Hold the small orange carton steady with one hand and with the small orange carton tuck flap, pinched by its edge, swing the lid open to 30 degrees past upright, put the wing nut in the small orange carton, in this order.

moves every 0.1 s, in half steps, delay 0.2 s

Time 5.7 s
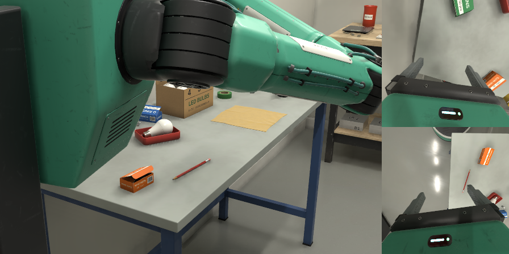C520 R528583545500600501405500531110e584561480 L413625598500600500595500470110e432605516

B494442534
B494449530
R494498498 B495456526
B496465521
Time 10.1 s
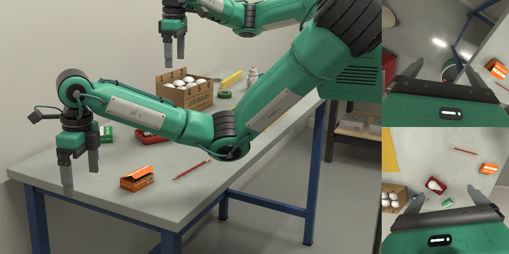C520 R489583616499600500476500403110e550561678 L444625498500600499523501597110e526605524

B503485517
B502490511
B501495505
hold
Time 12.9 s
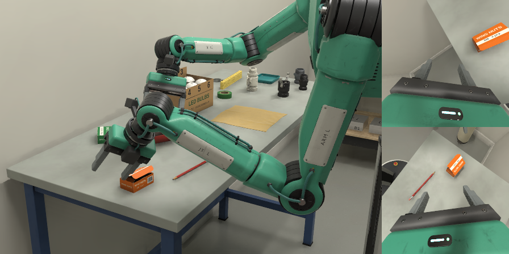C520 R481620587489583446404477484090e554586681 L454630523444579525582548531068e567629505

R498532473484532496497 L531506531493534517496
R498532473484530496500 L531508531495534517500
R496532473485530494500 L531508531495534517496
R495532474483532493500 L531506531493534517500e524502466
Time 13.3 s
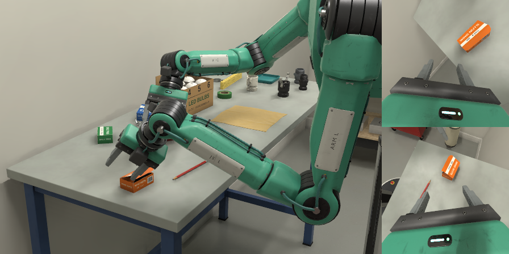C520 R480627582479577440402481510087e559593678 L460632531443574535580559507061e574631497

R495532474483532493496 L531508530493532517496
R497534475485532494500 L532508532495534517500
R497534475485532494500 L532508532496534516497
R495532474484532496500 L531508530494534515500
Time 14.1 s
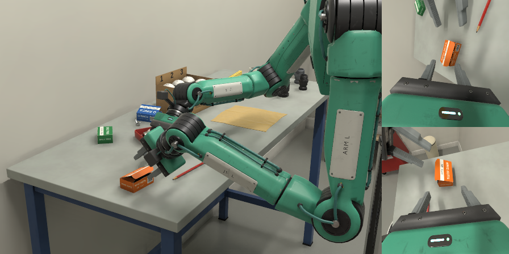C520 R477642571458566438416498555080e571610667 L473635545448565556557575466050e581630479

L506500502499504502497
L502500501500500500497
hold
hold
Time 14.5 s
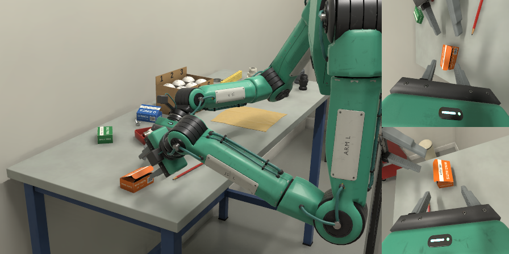C520 R476643570455565439420500559080e573612663 L474636546450563559551577461047e582630477

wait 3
R503496499 L503496499
hold
hold
R503498499 L503498499
hold
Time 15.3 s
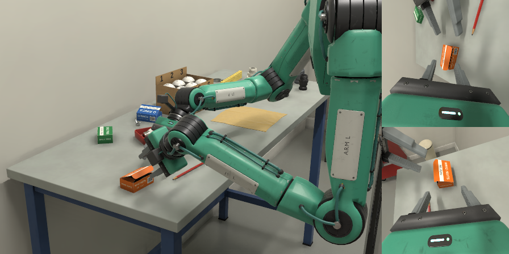C520 R477643570455565439419500559080e573612664 L474635546450564559552576461047e582630477

R501500498497502501500 L502498501502500501500
R497506492493502506500 L499502502505500504500
R489514485490500509495 L497504503507500509500
R484520476485500511500 L494508504511500515500
R481522473482500512497 L491510505516500519500
R484522476487500510500 L491510507517500522500
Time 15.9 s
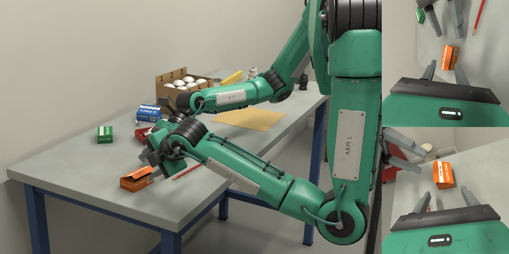C520 R475645569452560436420500560075e574614662 L474636547448560560549579464047e583630477

R487518480493500508500 L493510506515498521500
R491510486 L494508504512498518500
R495506491 L497506503510500513500e507498494
hold
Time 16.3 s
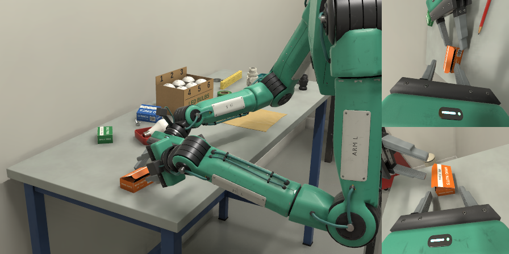C520 R471650563449550431420500560072e574616658 L472639548440545566537589473047e588630474

R501500498
hold
R503498499498500499474
hold
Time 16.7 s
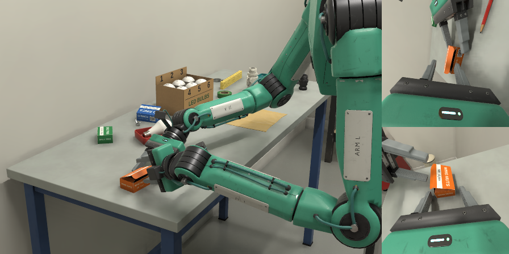C520 R470651562448550431420500560072e573616657 L471640549438538568532592477047e589629473

hold
hold
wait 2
R503498499502500501495 L494498504502498505500
L488500508503498508500
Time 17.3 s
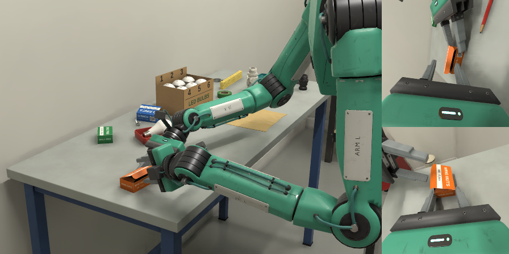C520 R470651562448550430420501560049e573616657 L471640549438538568532592477047e589629473

L490502509504500506500
L493500506503500503500
hold
hold
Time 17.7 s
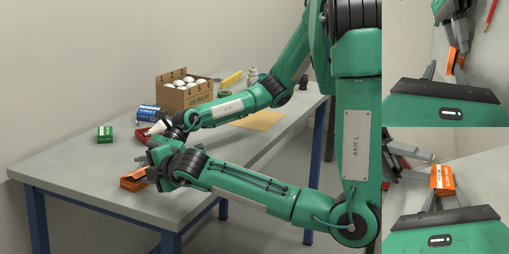C520 R470651562448550430420500560049e573616657 L469640550436535568528594479047e588629473

L502498501500500500460
L502498501500500500460
L502498501500500500463
hold
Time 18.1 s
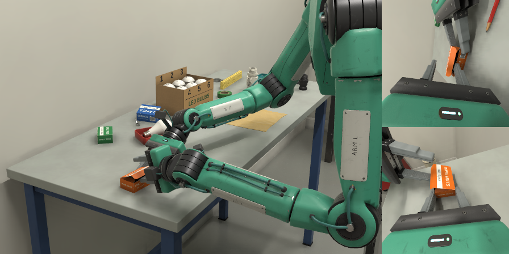C520 R470651562448550430420500560049e573616657 L468640550435534568528594480037e588629473

hold
hold
hold
L497492503497500497500
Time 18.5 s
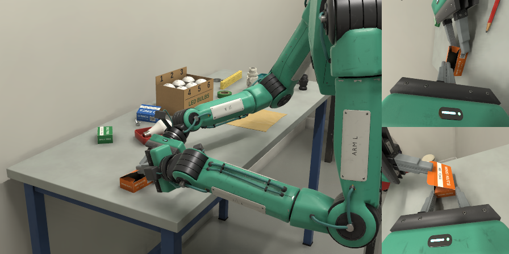C520 R470651562448550431420500560049e573616657 L468640551436534569528594480000e588629473

L493486506493500491500
L487480512489500485500
L483478515486500481500
L478480517485500479500
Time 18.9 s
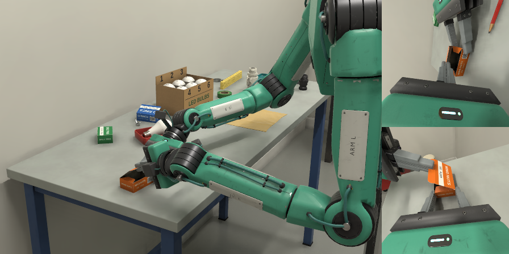C520 R470651562448550431420500560049e573616657 L467638551437539567532592476000e586630475

R501498498500500500500 L478484517485500479500e444502544
L476490516486500481500e443498542
L476492518486500481500
L476498518487500480500
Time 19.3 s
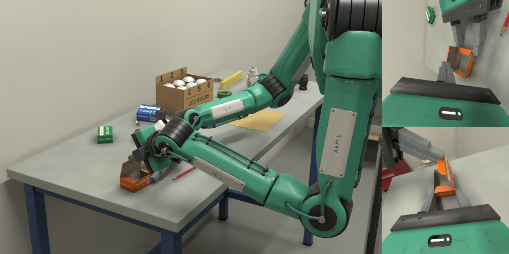C520 R470651562448550430420500560049e573616657 L462634555444555562545583467000e576631484

L476502518487500480500
L478506517486500481500
L478510517486500481500
L480512513486500481500
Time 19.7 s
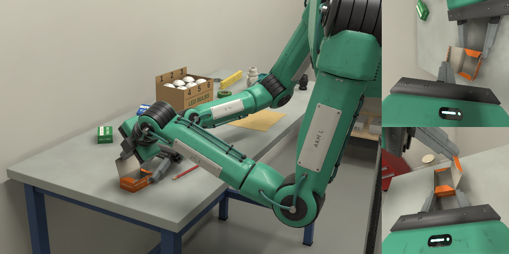C520 R470651562448550431420500560049e573616657 L457635559454569555557571458000e563629491

L482516512486500481500
L486518509488500482500
L488518508489500485500e464486527
L493516506492500488500
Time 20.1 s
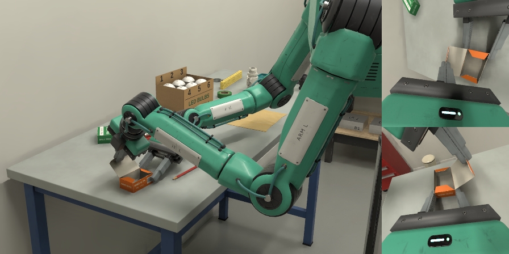C520 R470651562448550431420500560049e573616657 L452638562465581547566557451000e551625496

L497512503495500491500
L497506501496500494500
hold
L501494498
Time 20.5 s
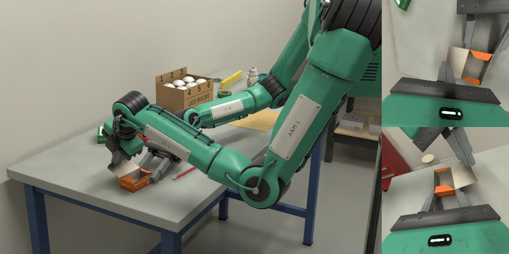C520 R470651562448550431420500560049e573616657 L451642564472586542571548448000e545623500

L504488495
L509478493
L515472489
L518472488500500500500
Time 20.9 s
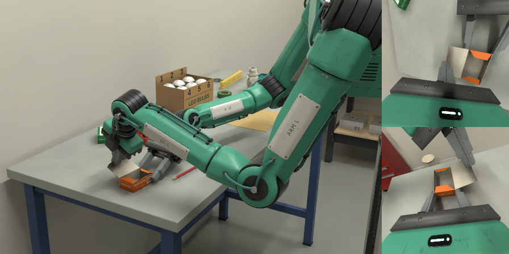C520 R470651562448550431420500560049e573616657 L451641563472587541571547448000e545623500

L518478488500500500530
L512486492
hold
hold
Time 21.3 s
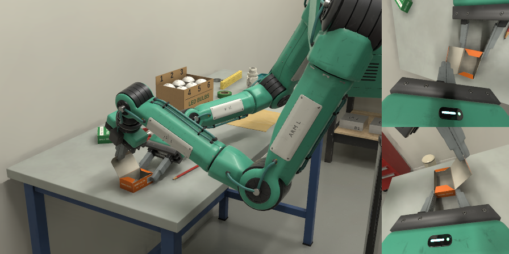C520 R470651562448550431420500560049e573616657 L454636561472587541571547448010e546623499

hold
hold
R502498501500500500521 L510482491
R504496501 L519466479
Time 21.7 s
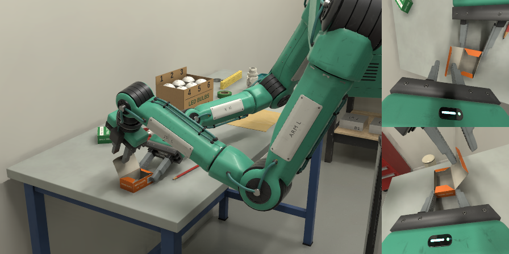C520 R470651562448550431420500560049e573616657 L454636561472587541571547448030e546623498

R512482513505500498500 L525468454e511504478
R521464528511498494500 L528480429e521508463
R522444541516492493500 L529488417e526510450
R518428546521484495500 L529496410e528510445
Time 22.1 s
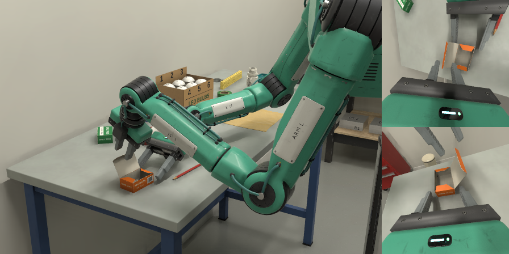C520 R472648564449552432420500560070e574616658 L458630554472587541571547448030e547624496

R507420548525478497500 L527500410e531508443
R498420549524474499496 L527500410e531504443
R490444565524472499500 L528498408e531502443
R487470583524470499496 L528498412e530500445
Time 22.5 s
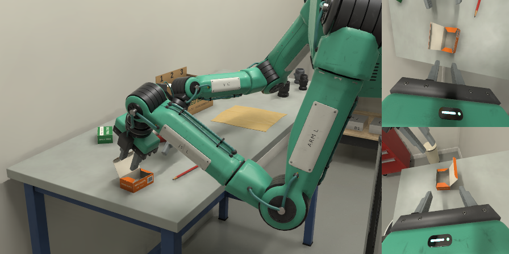C520 R474633574459564435413493549070e569607669 L464630535472587541571548448030e554626484

R483488599524470499500 L523500430e523498458
R480498606524470499496 L515500450
R479502608523472501500 L508500475
R480502606523472501496
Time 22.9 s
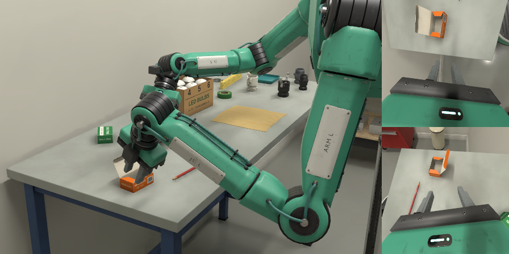C520 R471628593472576441405487528058e562594680 L469630518472587541571547448030e562627472

R481502609526472500500
R480500606526472500496
R480500606524472499500 L503498499
R479502608523472501496
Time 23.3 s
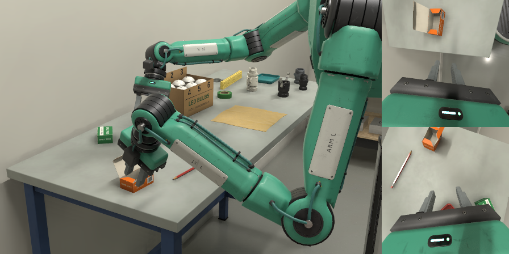C520 R466628616484586451401484504050e558584686 L469630516472587541571547448030e563627470

R479502608525472501500
R479500608526474500496
R478500610526474500500
R480500606525472501500
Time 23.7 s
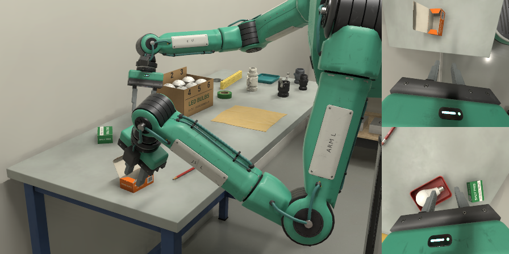C520 R461629640493593465403485481042e555576688 L470630516472587541571547448030e563627470

R481508598525472501500
R483518588526472500500
R487536570526472500500
R490546552525474501497
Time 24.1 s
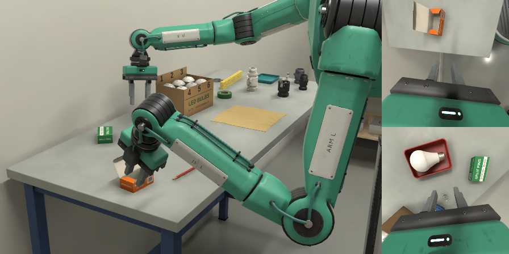C520 R456631662498598481409491459042e550570689 L470630516472587541571547448030e563627470

R493542534521478502500
R496530522514484501500
R501514509
hold
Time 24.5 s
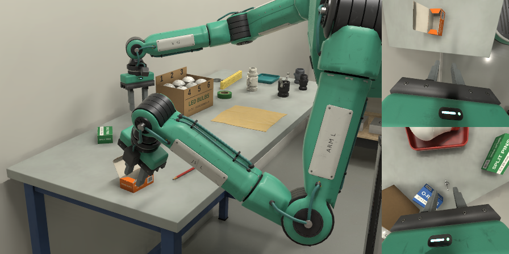C520 R454640673500600497418499442039e546569686 L470630516472587541571547448030e563627470

R503498499502500501500
hold
hold
hold
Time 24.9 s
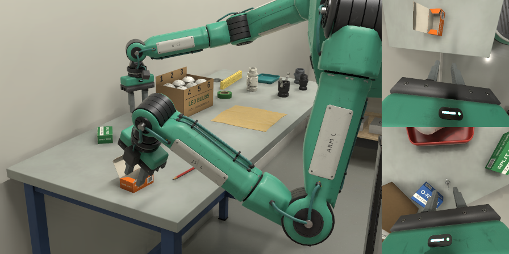C520 R454641674500600499419500441039e546570685 L470630516472587541571547448030e563627470

hold
R500510496
R499522491500502500497
R500534489
R499538491502502501500
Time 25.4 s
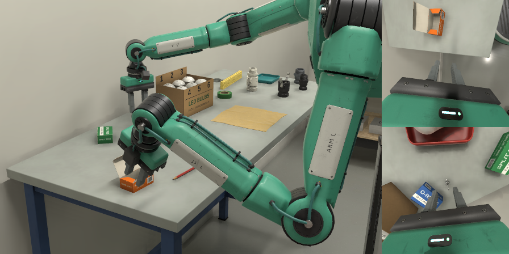C520 R454642674500600499419500441039e545570685 L470630516472587541571547448030e563627470

R501536492
R502526494
R501516496
R503510499500500500497
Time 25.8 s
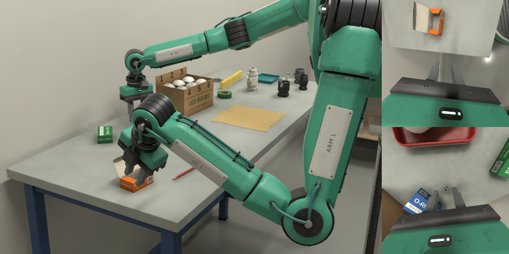C520 R453650672500600500419500442036e544573682 L470630516472587541571547448030e563627470

hold
hold
R501498498500500500467
hold
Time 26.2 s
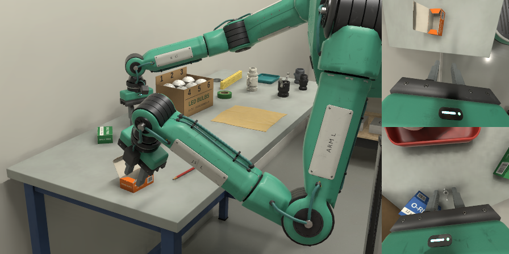C520 R453653672500600500419500442033e543574681 L470630516472587541571547448030e563627470

hold
R503496499
hold
hold
hold
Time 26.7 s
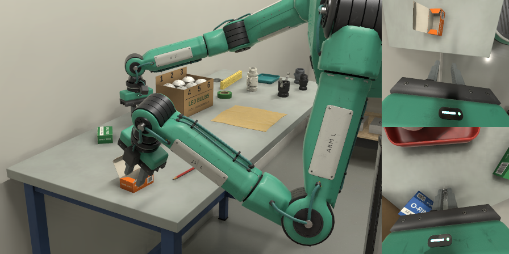C520 R453653672500600500419500442012e543574680 L470630516472587541571547448030e563627470

R503474493500508500500
R503450482500516500500
R506432464500522500500e503488510
R507428445500526500500e502492505
R510434425500530500500
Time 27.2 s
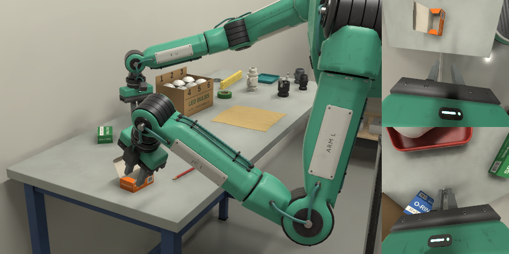C520 R453648670500600500415500447012e544573682 L469630516472587541571547448030e563627470

R510444409500530500500
R511452406500528500500
R510452403500528500500
R512452404501528498500
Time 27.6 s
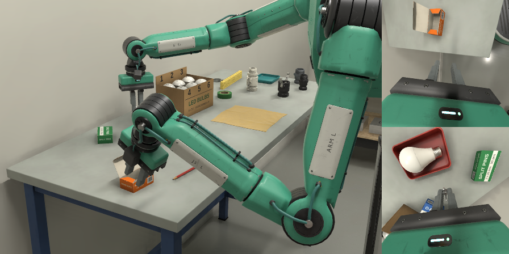C520 R455635655500600500406500466012e544571683 L470630516472587541571547448030e563627470

R513452402501528498500
R513456402500528500500
R511462401500528500500
R512476399500528500500
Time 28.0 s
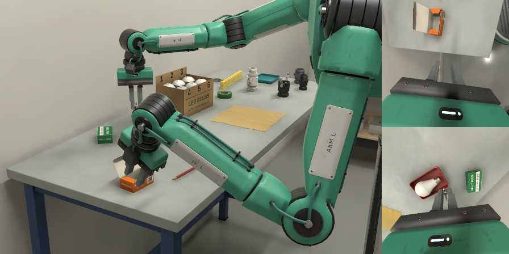C520 R457625635500600501401500486012e539571679 L470630516472587541571547448030e563627470

R513488396498526499500e470522445
R514496394498524499500e470526439
R513498396500524500500
R513498396502524501500
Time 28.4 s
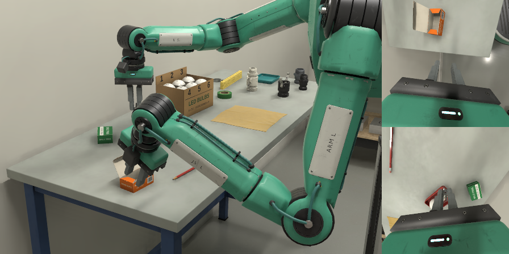C520 R459619612500600500400500507012e533574669 L470630516472587541571547448030e563627470

R514498394500524500500
R513498396499524502500
R513498396499524502500
R513498396500524500500e477516418
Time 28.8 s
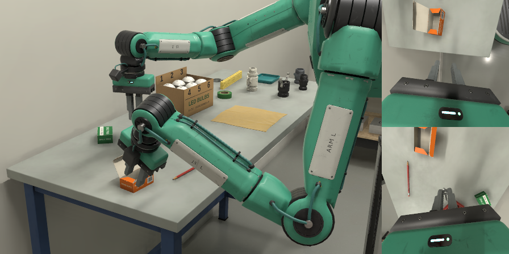C520 R462619590500600500403500525012e526577656 L470630516472587541571547448030e563627470

R513500396500524500500e480516415
R513512408500522500500e488516422
R510528425499522502500
R509558456499520502500
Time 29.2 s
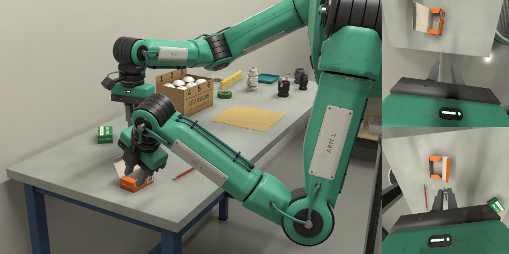C520 R464619567500600500410500543012e522581638 L470630516472587541571547448030e563627470

R505580483499518502500
R503574499500514500500
R504554501500510500500
R502526501
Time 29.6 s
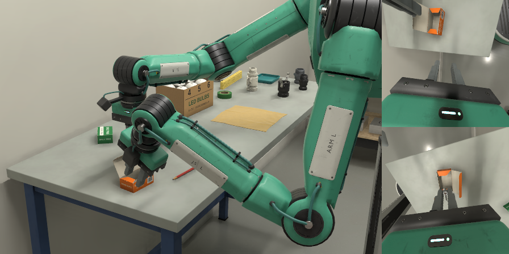C520 R465631555500600500417500556012e523586629 L470630516472587541571547448030e563627470

hold
hold
hold
R503498503
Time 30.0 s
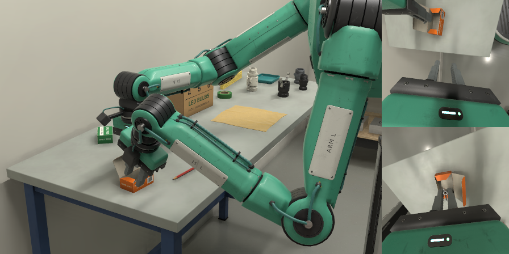C520 R465639555500600500420500560012e524588628 L470630516472587541571547448030e563627470

hold
R503498503
R505498504
hold
R503498503
R501498503
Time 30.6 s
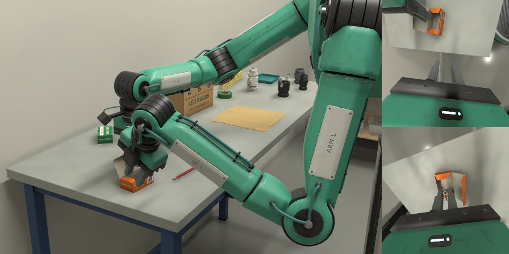C520 R466639556500600500420500559012e524589628 L470630516472587541571547448030e563627470

hold
R502504501
R502516501500502500500
R502532501
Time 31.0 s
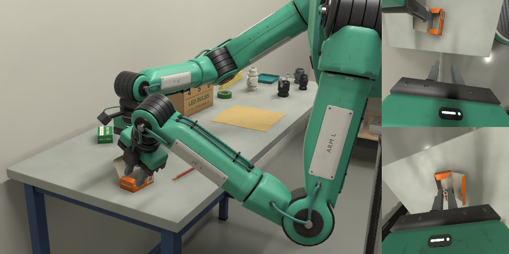C520 R466639556500600500420500559012e524589628 L470630516472587541571547448030e563627470

R500542500
R500546500
R502540501497502501500
R504530501e510516491
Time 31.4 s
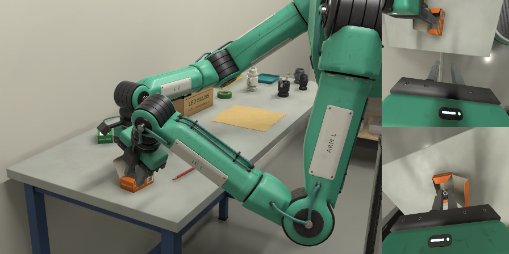C520 R465647556500600501420500560012e526590627 L470630516472587541571547448030e563627470

R503518503
R502508501
R502502501
hold
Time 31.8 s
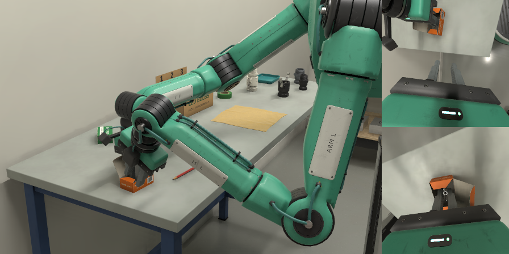C520 R465653556500600499421500561012e528593626 L470630516472587541571547448030e563627470

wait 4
R502498501
hold
hold
R502498501500500500515
R502498501500500500503
R502490501
R502476501
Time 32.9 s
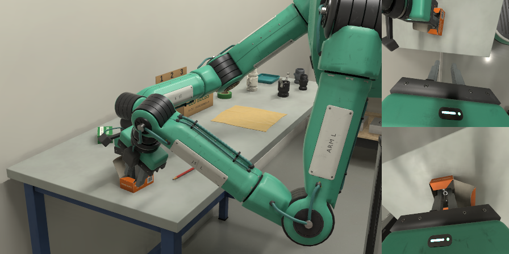C520 R465653556500600500421500561020e528593625 L470630516472587541571547448030e563627470

R501458503
R504442501
R508430497
R514420491
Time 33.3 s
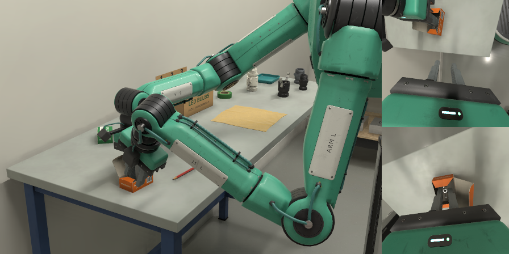C520 R465648556500600500421500561015e527592626 L469630516472587541571547448030e563627470

R523414485e487482499
R531412480e484480496
R532424478500500500540e482474497
R526442484500500500540e480470501
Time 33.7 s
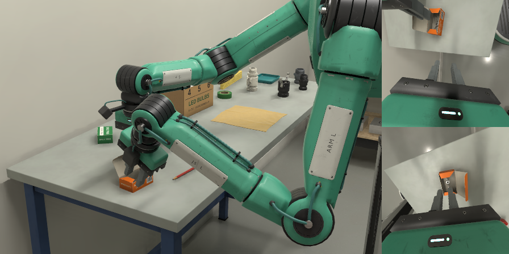C520 R468632554500600499421500561015e524588628 L469630516472587541571547448030e563627470

R516466491501500498539e485474500
R510486497
R504496500
hold
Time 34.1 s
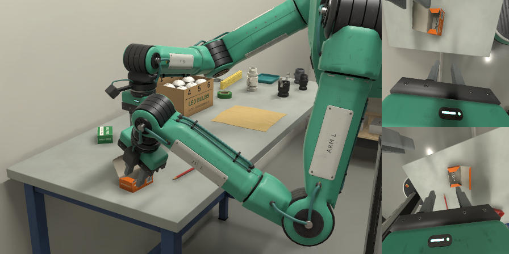C520 R473620550500600500421500561060e520582628 L470630516472587541571547448030e563627470

hold
hold
hold
hold
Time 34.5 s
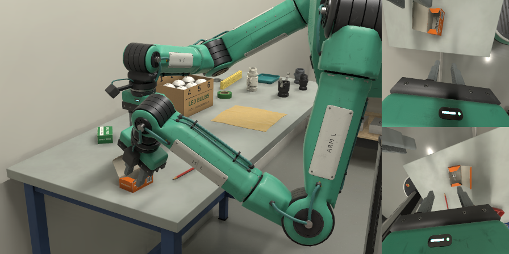C520 R473619549500600500421501561060e520582628 L470630516472587541571547448030e563626470

hold
hold
hold
hold
